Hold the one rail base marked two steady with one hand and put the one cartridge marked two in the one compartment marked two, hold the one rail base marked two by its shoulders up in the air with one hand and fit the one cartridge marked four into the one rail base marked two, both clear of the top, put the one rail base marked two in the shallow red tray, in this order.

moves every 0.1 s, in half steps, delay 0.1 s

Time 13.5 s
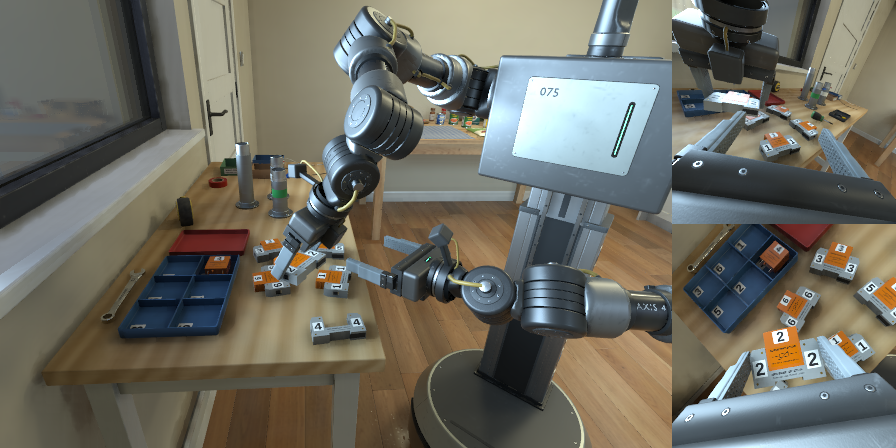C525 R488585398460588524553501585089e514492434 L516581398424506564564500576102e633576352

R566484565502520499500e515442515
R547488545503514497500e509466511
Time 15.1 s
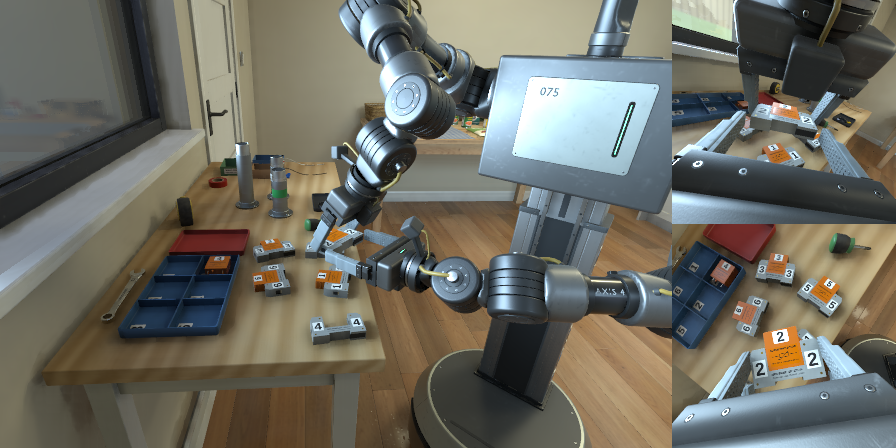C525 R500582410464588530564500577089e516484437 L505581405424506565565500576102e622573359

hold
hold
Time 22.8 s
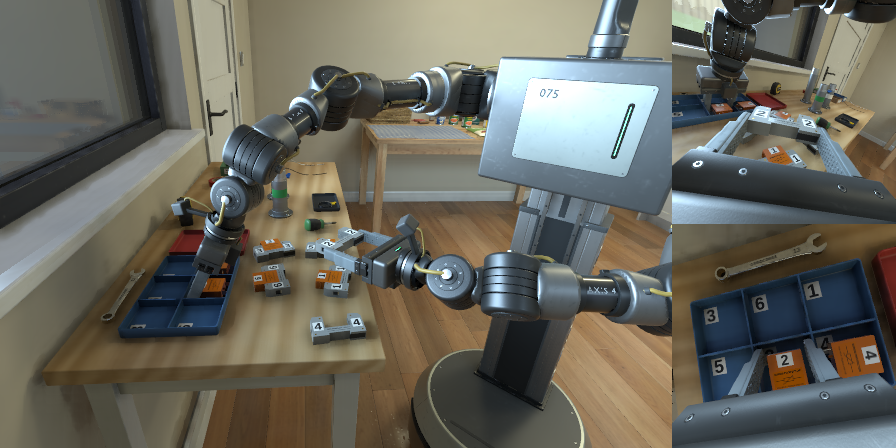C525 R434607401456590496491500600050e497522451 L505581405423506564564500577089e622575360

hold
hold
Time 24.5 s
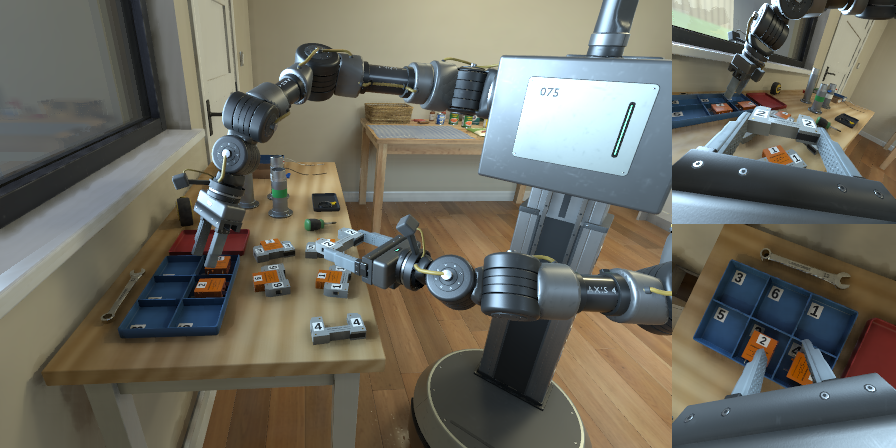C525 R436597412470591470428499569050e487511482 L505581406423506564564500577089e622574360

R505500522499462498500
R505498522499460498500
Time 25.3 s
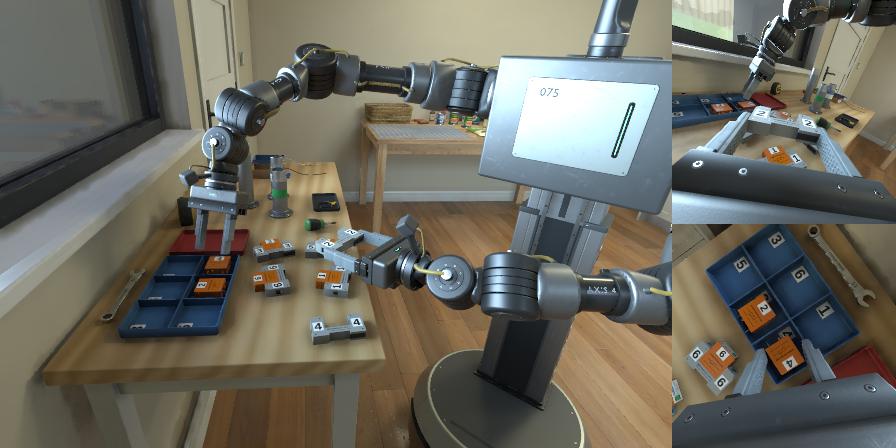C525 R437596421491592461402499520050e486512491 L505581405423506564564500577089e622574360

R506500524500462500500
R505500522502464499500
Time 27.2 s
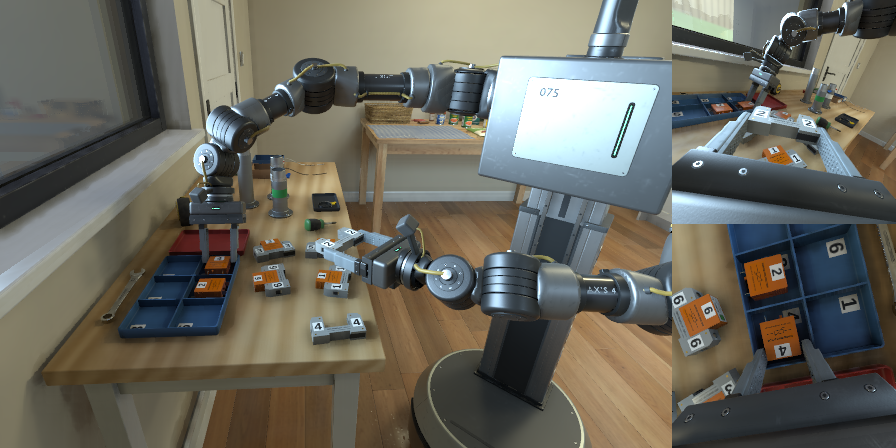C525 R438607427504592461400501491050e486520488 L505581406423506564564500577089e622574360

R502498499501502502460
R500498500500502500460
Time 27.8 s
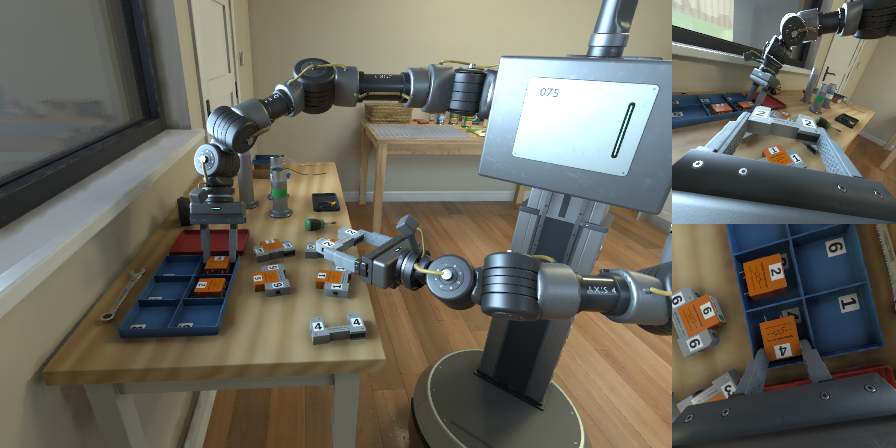C525 R438607427504592461400500492045e486520488 L505581405423506564564500577089e622574360

R500500500500500500490
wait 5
R502480499
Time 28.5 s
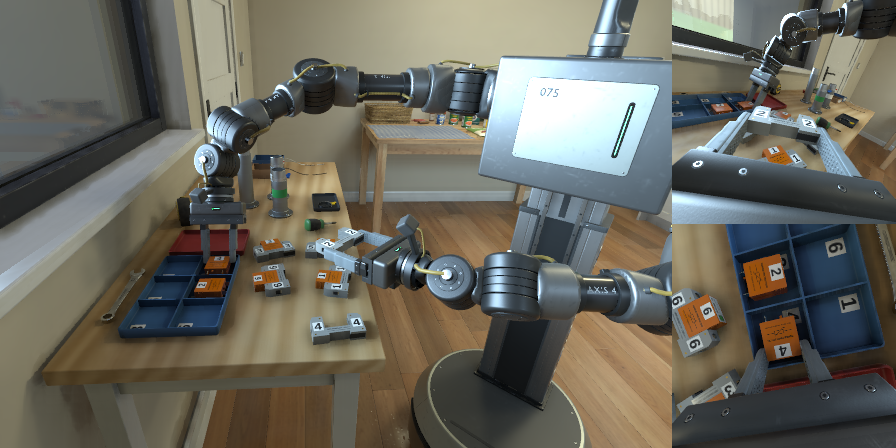C525 R438607427504592461400500492045e486520488 L505581405423506564564500577089e622574360

R504460500500498500500 L501498502499500498500
R523440497497490499500 L501498502498500496500
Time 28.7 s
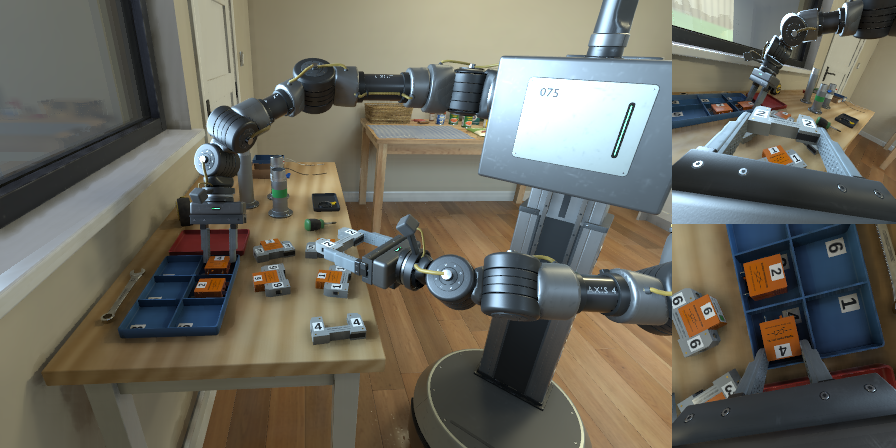C525 R438605426504592461400500492045e486517489 L505581405423506564564500577089e622574360

R545436494497480497500 L501498502496500495500
R565448490494470496500 L501500502496502495500
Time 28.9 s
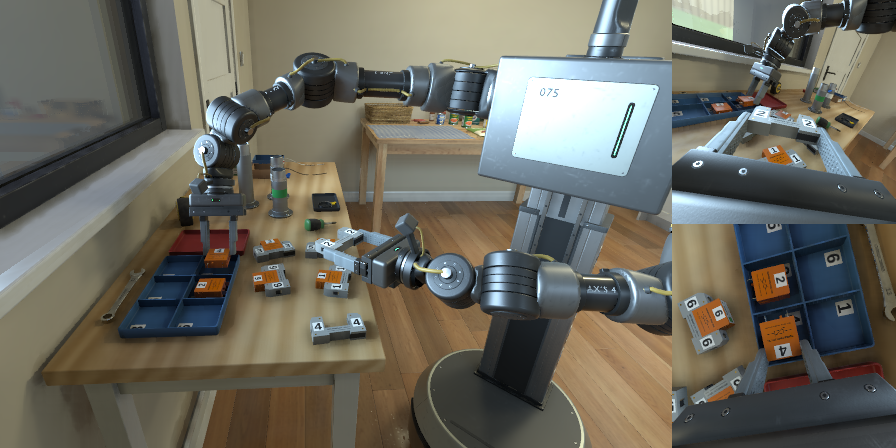C525 R441599426506592460401500487045e486513492 L505581406423508564564500577089e622574359

R576470490491466495500 L501500502495502493500
R582482488491464493500 L500500500494500492500
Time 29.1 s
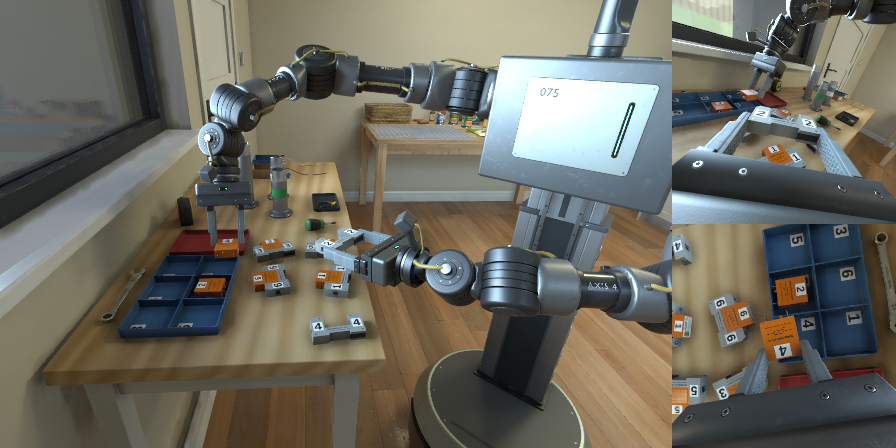C525 R448594425511591459403501476045e486511496 L505581406424510564565500576089e621572359

R583484487491462493500 L500498500492500492500
R584484489491462495500 L501498502492500492500
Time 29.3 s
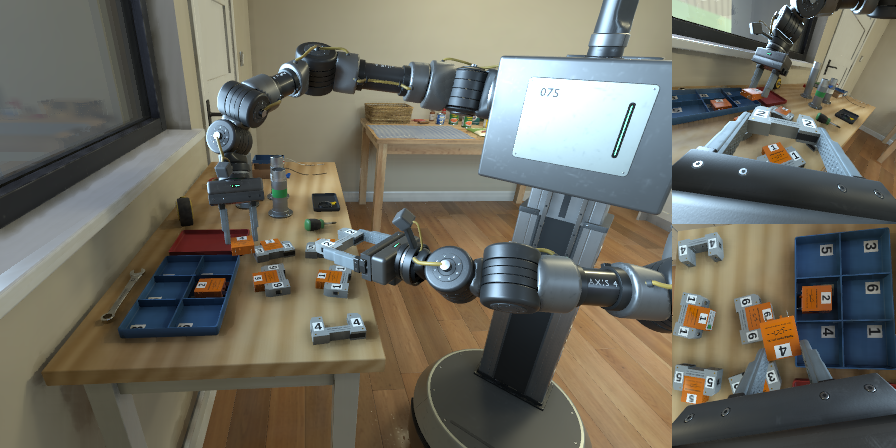C525 R456592424518589458407502464045e486510498 L505581406424514564564500576089e621571358

R584484489491464495500 L503500501492500492500
R582482489491464493500 L501498502494500492500
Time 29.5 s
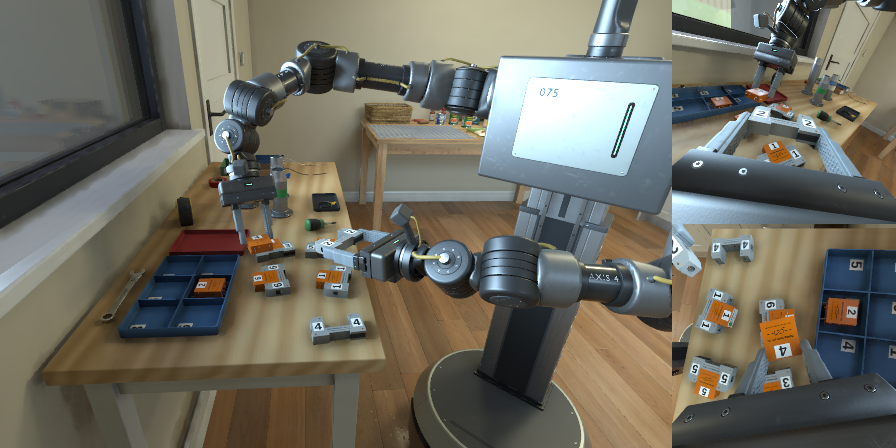C525 R465591423525588458412502452045e486509500 L505581406425518563564500576089e620569357

R582482489491462493500 L500498500495500493500
R579484491491464495500 L498498501496500495500
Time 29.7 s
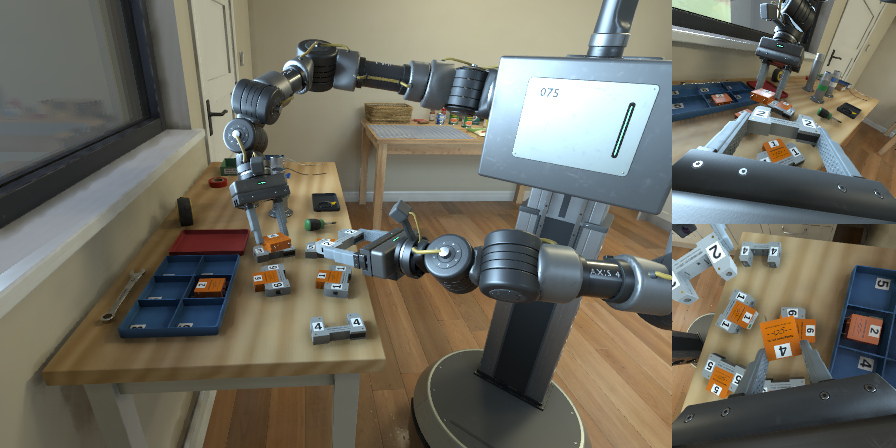C525 R473589422532586459419502441045e487508501 L505581406425521563565500576089e619568357

R574486491491466495500 L501500502497500497500
R560488492494474496500 L501500502497500497500
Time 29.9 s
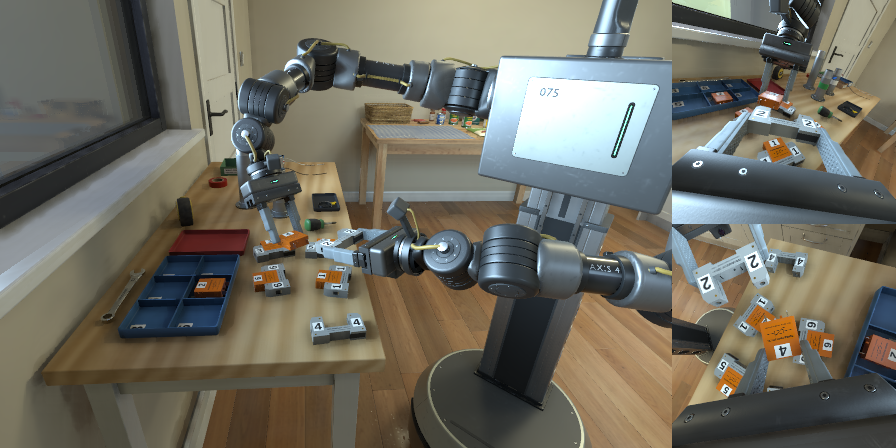C525 R481588421538584461427501431045e487508501 L504581406426523563565500576089e619567357

R542490496497482497500
R521494498 L500498500499500498500
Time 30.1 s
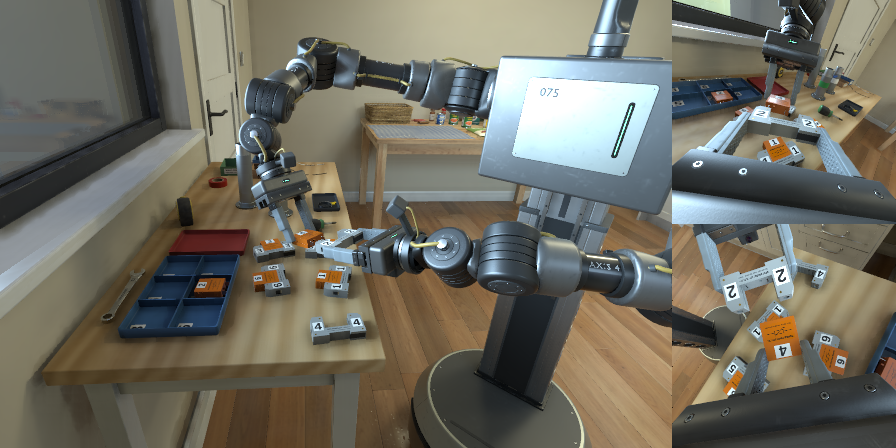C525 R487586420543583463434501425045e487507500 L505581406426524563564500576089e619567356

hold
R500500500499500498500
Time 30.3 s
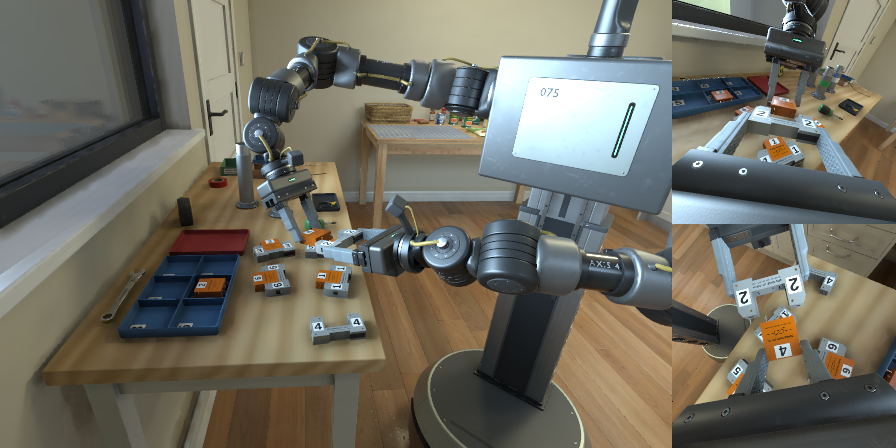C525 R488586420544582464435501424045e487507500 L505581406426525562564500576089e618566356

hold
hold
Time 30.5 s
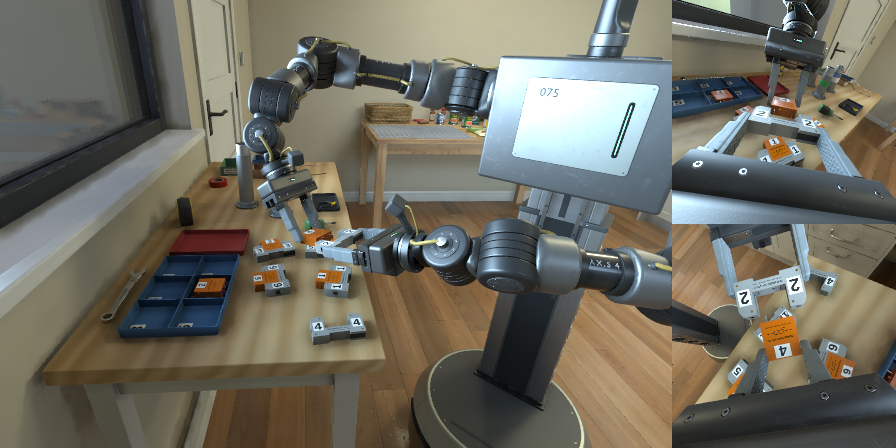C525 R488586420544582464435501424045e487507500 L505581406426525562564500576089e618566356

hold
R509498496498500501500 L502500499
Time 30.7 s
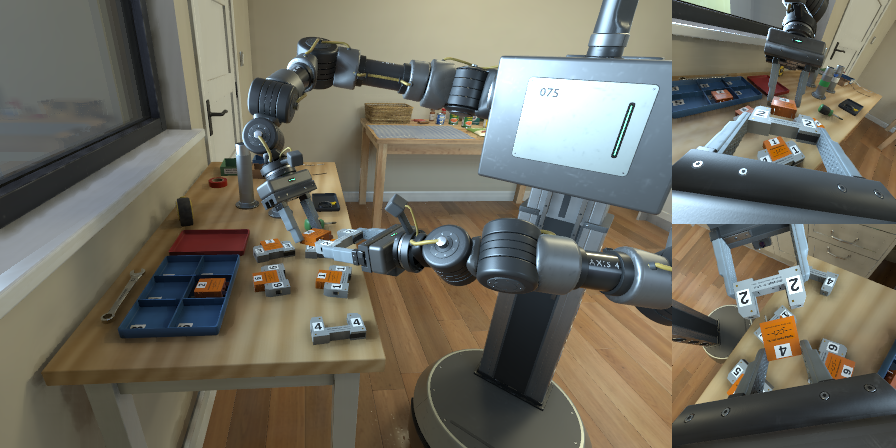C525 R488586420544582464435501424045e487507500 L505581406426525562564500576089e618566356

R518498490497500499500
R522496484
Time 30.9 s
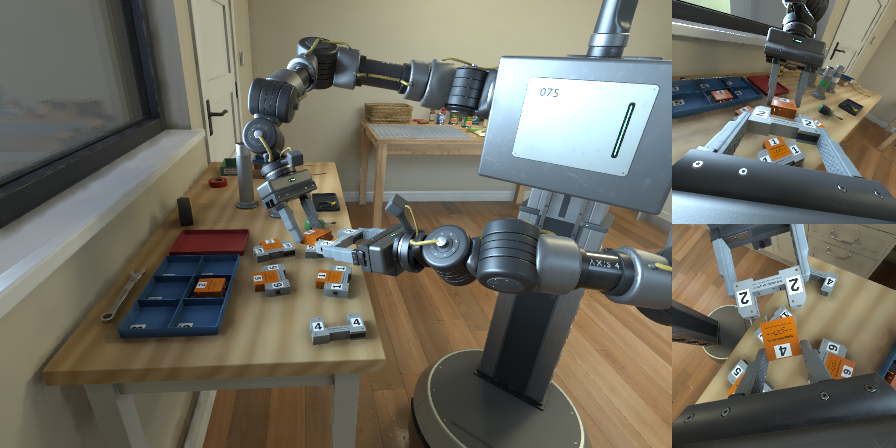C525 R489586419544582463436500424045e487508500 L505581406426525562564500576089e619566356

R525494481
R526492478
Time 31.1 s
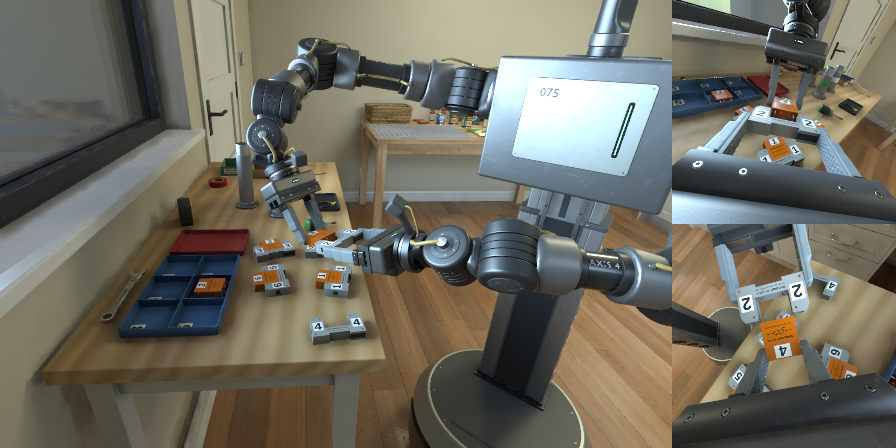C525 R491586418545581463435501424045e487508500 L505581406426525562564500577089e619566356

R526492478
R523492482
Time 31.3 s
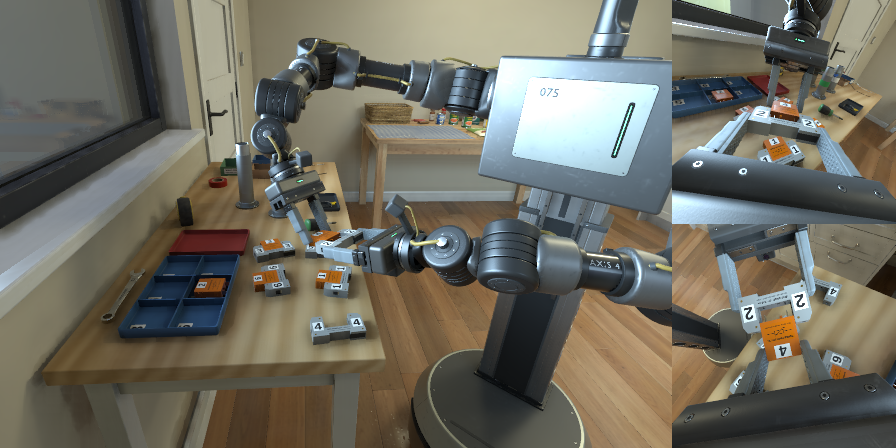C525 R494585415545581463435500424045e487508499 L505581406426525562564500576089e619566356

R518494486e502492488
R513494490
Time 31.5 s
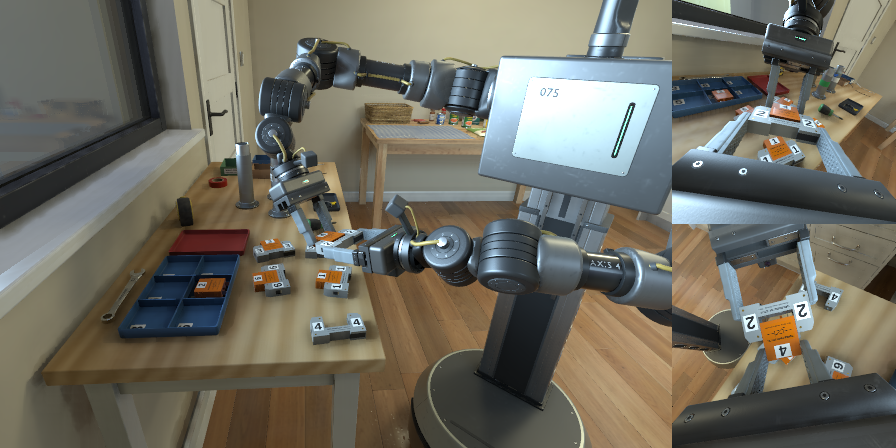C525 R496585414544582463435501424045e487507498 L505581406426525562564500576089e619566356

R508496494
R501500502497498497500
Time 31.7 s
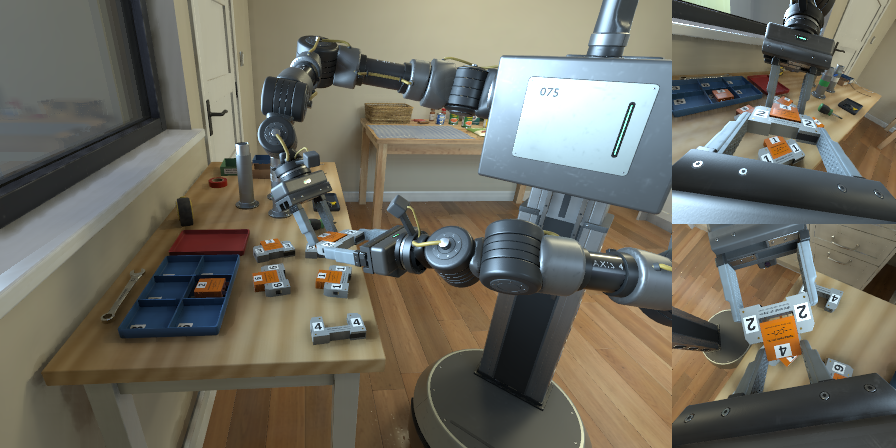C525 R496584414544582463435501424045e487506498 L505581405426525563565500576089e619566356

R496500506
R494500507
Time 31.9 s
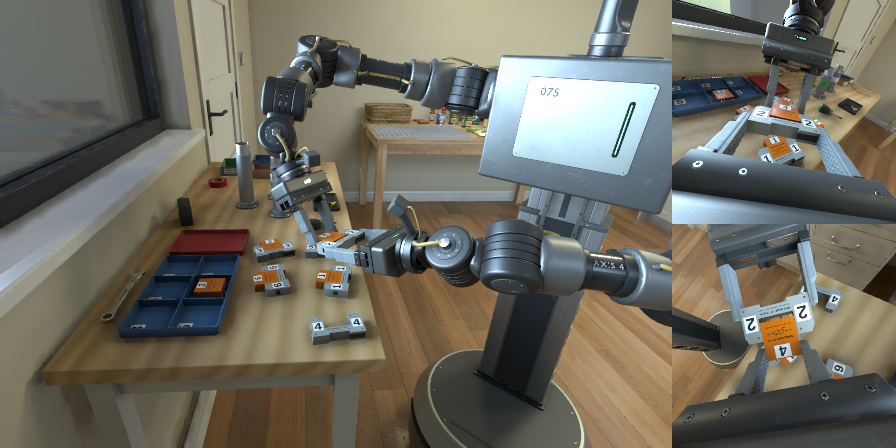C525 R496585414544581463435501424045e487507498 L505581406426525562564500576089e619566356

hold
hold
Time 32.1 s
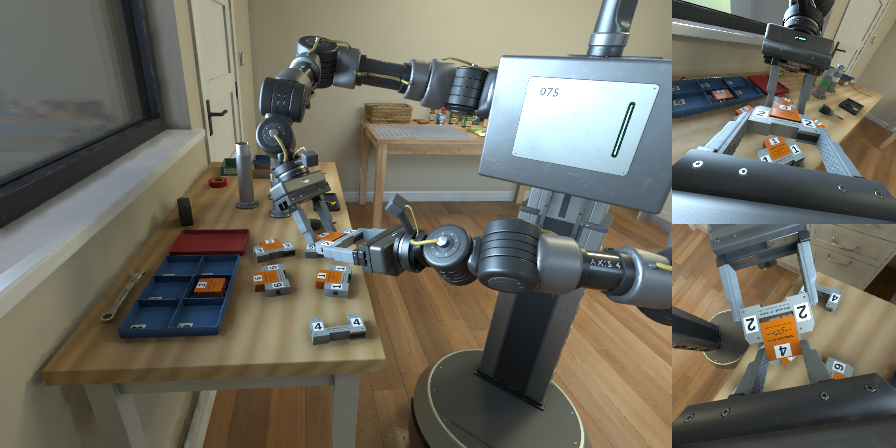C525 R495585415545581463435501424045e487507498 L505581407426525562564500577089e618566356

hold
L502500499500500500509
